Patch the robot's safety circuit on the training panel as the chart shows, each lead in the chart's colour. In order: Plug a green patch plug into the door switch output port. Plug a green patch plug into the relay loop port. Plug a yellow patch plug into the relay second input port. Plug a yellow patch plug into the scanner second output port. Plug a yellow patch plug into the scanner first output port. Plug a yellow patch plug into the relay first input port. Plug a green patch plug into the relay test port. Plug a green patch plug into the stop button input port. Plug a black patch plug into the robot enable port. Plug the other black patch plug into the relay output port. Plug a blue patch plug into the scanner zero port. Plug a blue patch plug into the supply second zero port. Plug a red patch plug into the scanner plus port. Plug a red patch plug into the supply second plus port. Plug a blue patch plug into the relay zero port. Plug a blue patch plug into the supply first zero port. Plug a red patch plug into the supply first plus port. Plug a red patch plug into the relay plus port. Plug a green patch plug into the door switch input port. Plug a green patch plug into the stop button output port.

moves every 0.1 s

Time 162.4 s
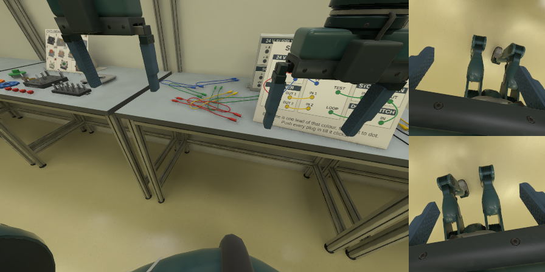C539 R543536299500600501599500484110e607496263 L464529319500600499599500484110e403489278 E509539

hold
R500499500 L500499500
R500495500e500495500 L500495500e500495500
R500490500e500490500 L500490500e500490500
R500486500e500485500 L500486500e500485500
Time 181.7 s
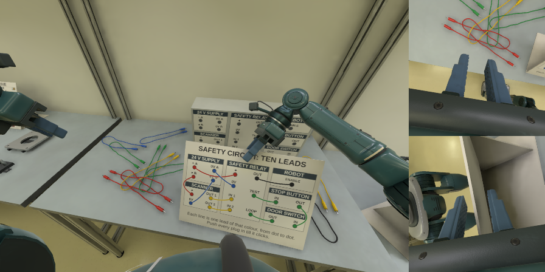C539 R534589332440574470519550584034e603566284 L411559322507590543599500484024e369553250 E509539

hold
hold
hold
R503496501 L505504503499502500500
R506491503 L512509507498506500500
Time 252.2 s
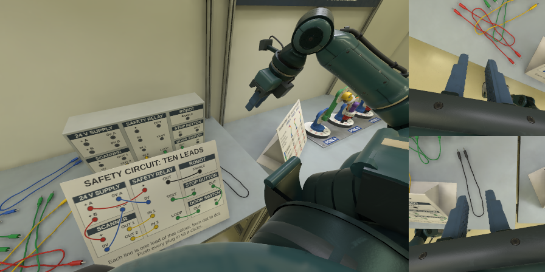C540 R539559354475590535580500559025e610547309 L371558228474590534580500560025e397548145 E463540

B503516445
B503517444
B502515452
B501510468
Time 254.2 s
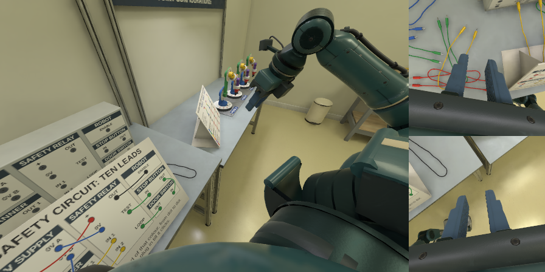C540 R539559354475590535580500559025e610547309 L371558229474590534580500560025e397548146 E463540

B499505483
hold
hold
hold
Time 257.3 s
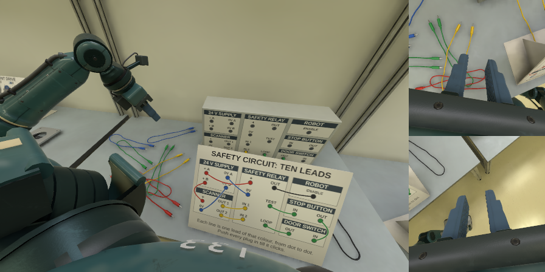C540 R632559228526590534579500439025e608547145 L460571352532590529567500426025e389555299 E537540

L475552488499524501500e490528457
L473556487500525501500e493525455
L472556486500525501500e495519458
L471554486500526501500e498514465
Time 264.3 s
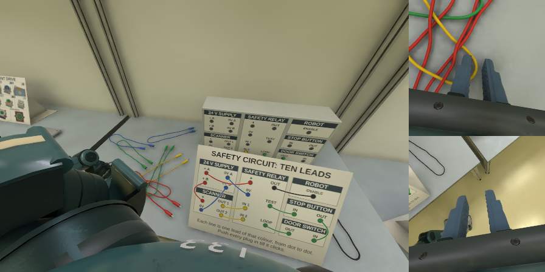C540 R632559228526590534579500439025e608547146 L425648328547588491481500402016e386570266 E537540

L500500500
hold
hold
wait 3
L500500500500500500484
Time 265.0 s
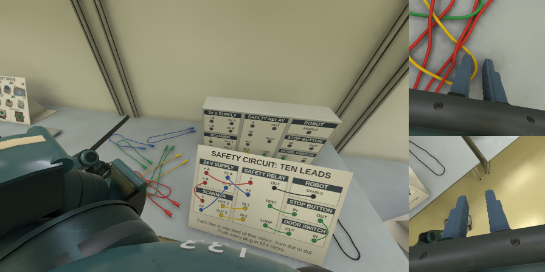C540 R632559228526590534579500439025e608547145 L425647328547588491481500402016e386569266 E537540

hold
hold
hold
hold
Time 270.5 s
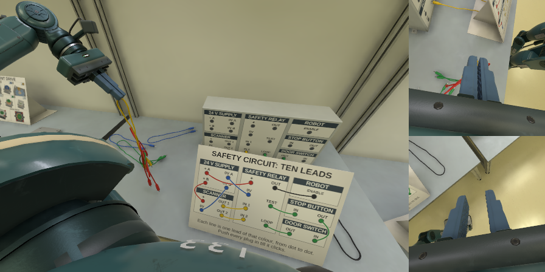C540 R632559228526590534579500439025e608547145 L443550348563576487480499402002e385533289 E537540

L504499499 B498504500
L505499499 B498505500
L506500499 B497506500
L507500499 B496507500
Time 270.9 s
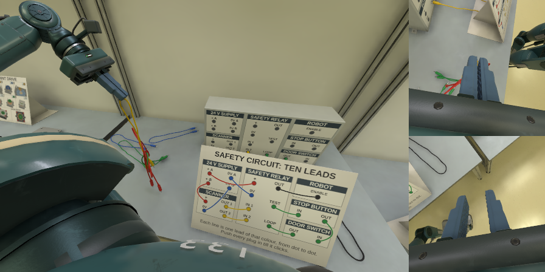C540 R632559228526590534579500439025e608547145 L445550348563576487480499402002e386533289 E537540

L508500498 B496508500
L509500498 B496509500
L511500498 B496510500
L511499498 B495510500
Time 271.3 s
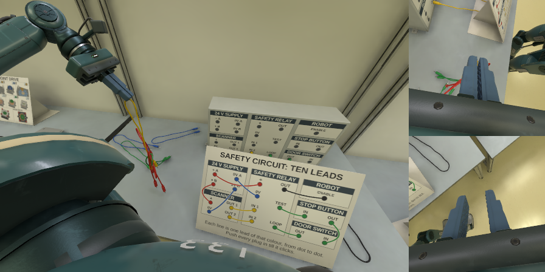C540 R632559228526590534579500439025e608547145 L450550347563576487480499402002e386533290 E537540

L512499497 B495511500
L513500497 B494512500
L514500497 B494513500
L513500497 B494513500
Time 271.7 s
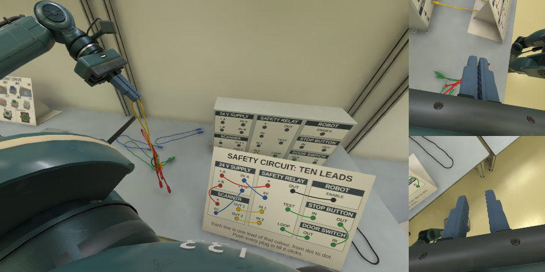C540 R632558228526590534579500439025e608547145 L455550346563576487480499402002e387533291 E537540

L514499497 B494513500
L515499497 B493514500
L516500497 B493515500
L516500497 B493515500
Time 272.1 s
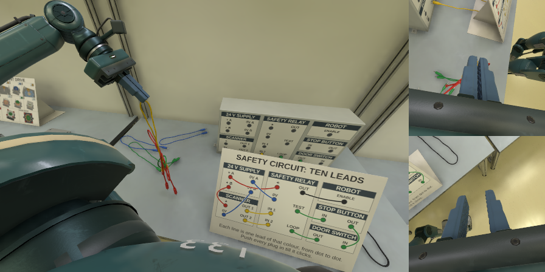C540 R632558228526590534579500439025e609547145 L462550345563576487480499402002e388534293 E537540

L516500497 B492515500
L516499497 B492515500
L516499496 B492516500
L516500496 B493516500
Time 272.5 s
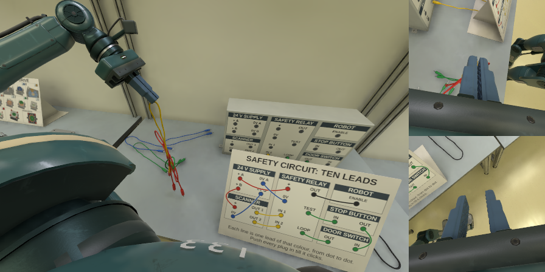C540 R632559228526590534579500439025e609547145 L469550343563576487480499402002e389534297 E537540

L517500497 B493516500
L517500497 B493515500
L517499497 B492515500
L516499496 B492515500
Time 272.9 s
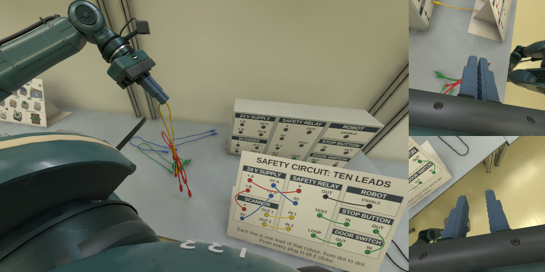C540 R632559228526590534579500439025e608547145 L476550342563576487480499402002e391535301 E537540

L515500496 B493515500
L515500497 B493515500
L516499498 B493514500
L515499497 B494514500
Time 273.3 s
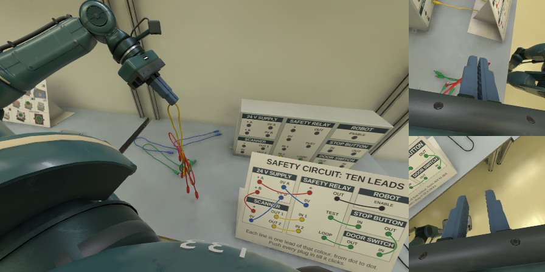C540 R632558228526590534579500439025e608547145 L483550341563576487480499402002e393536305 E537540

L514500496 B494513500
L513500497 B494513500
L513499497 B494512500
L512499498 B495511500
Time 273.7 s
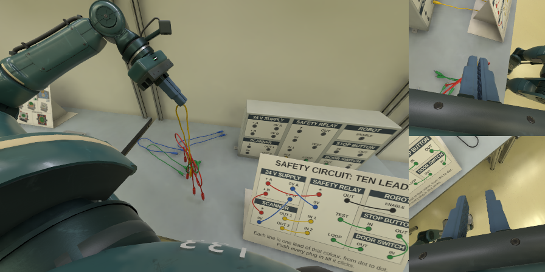C540 R632558228526590534579500439025e608547145 L489550339563576487480499402002e395537310 E537540

L511500498 B495510500
L511500498 B495510500
L510500498 B495509500
L508499498 B496508500
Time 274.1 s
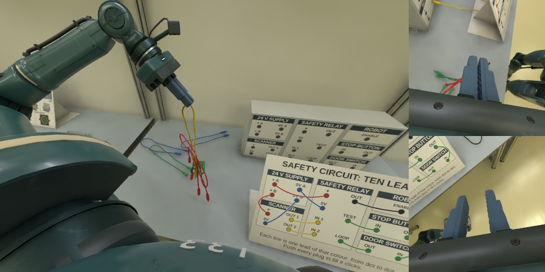C540 R632558228526590534579500439025e608547145 L493550339563576487480499402002e398539314 E537540

L507499498 B497507500
L507500499 B497507500
L506500499 B497506500
L504500499 B498504500
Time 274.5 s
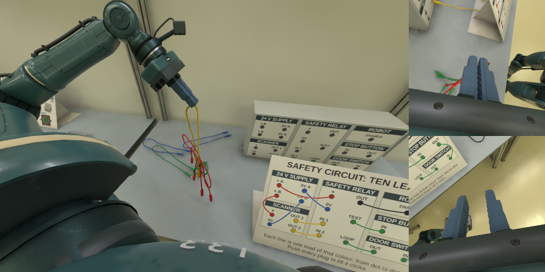C540 R632558228526590534579500439025e608547145 L496550338563576487480499402002e400540316 E537540

L503499499 B499503500
L503499499
B499501500
L500500500
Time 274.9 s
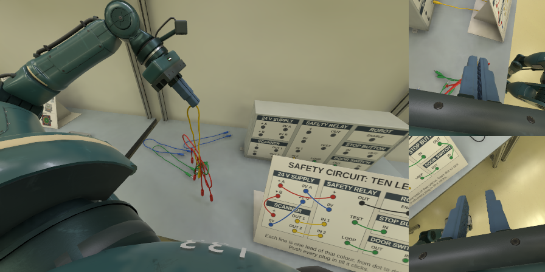C540 R632559228526590534579500439025e608547145 L496549338563576487480499402002e400540317 E537540

hold
hold
hold
hold
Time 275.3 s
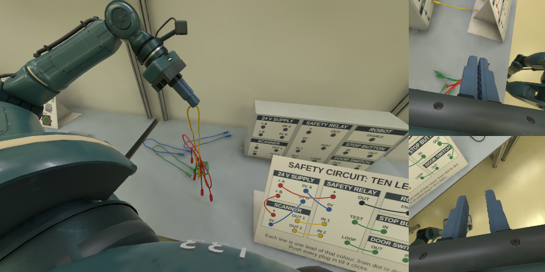C540 R632559228526590534579500439025e608547145 L496550338563576487480499402002e400540317 E537540

hold
R495502504499498501535
R489505510498495501500
R479509520497491502500
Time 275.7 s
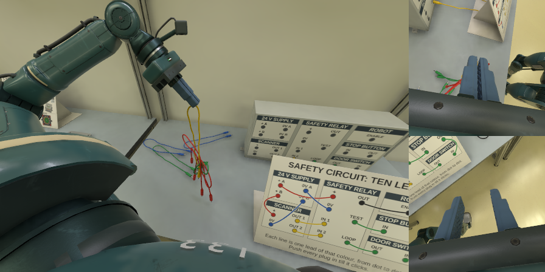C540 R629560231524591533582499443042e609546147 L496550338563576487480499402002e400540317 E537540

R470513529496487503500
R461516536494484503500
R456518540493482503500
R453519542494481503500
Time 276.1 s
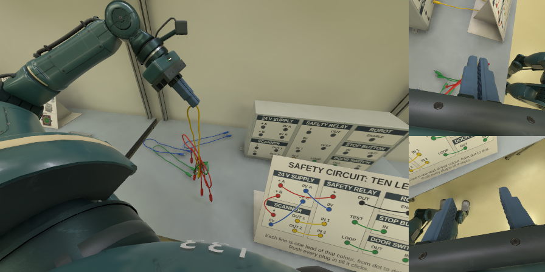C540 R612567247512595529594499465060e617539158 L496550338563576487480499402002e400540317 E537540

R452519541495481503500e522478550
R451519540495482502500e519476556
R451518540496483501500
R450518540498483501500
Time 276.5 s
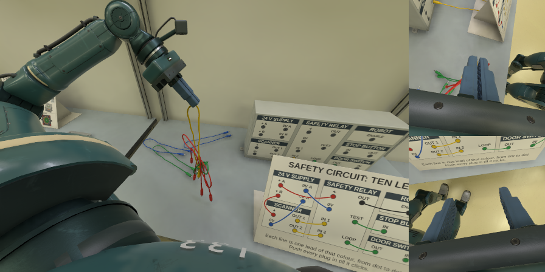C540 R591575264503597524600499490060e625529182 L496549338563576487480499402002e400540317 E537540

R450519539499483501500
R450520537503485501500e499493562
R448521535508487501500
R446522533513488502500
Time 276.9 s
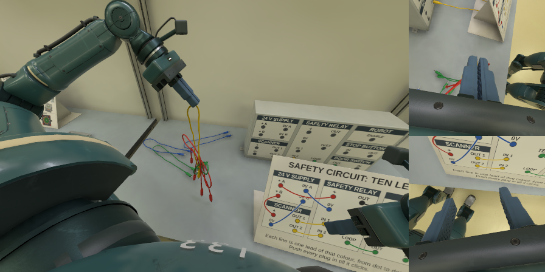C540 R569584280497595530599499512060e626526210 L496549338563576487480499402002e400540317 E537540

R445524532517489503500
R445525531520490504500
R444524530521490505500
R443523530520490507500e484537542
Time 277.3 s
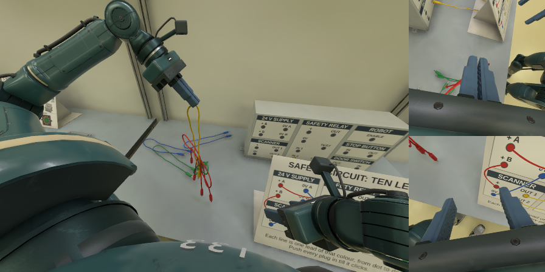C540 R545595293486584553596499527060e621536230 L496549338563576487480499402002e400540317 E537540

R443522530520490508500e480543539 Le501501501
R444522530520491508500e476552533
R444522529520491508500e473555527
R450523529517493507500e472551521
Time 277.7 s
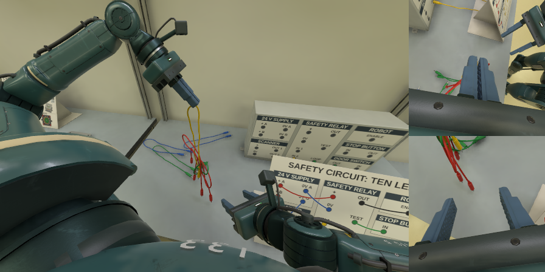C540 R521605305469564570592501540060e611556245 L496550338563576487480499402002e400540317 E537540

R457524528514494506500e472546515
R469523526510496504500e476535510
R480521523506498502500
R490516517
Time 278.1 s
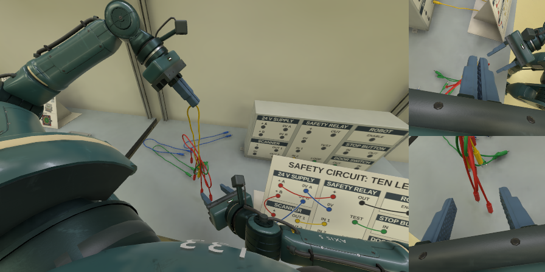C540 R508615315462554575589500545060e600571251 L496549338563576487480499402002e400540317 E537540

R496510510
R500505505500500500500
hold
R501500501
hold
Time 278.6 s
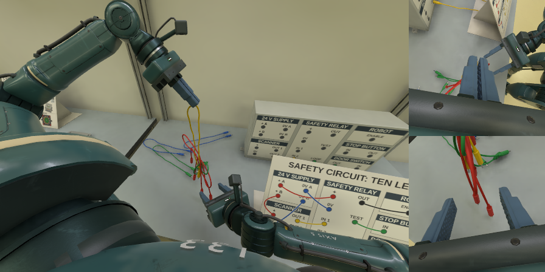C540 R508617317462554575589500545060e598573251 L496549338563576487480499402002e400540317 E537540

hold
hold
R499503504500500500485
R496506509
R492511515
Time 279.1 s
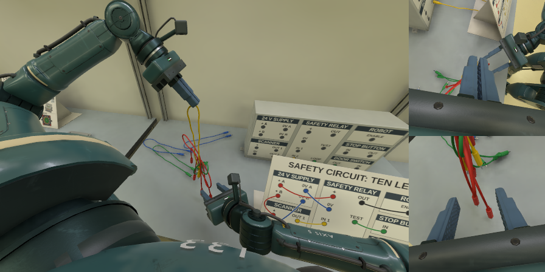C540 R507618319462554575589500545046e597574252 L496549338563576487480499402002e400540317 E537540

R489515520
R488517523
R488515522e481505510
R491512517e485503508
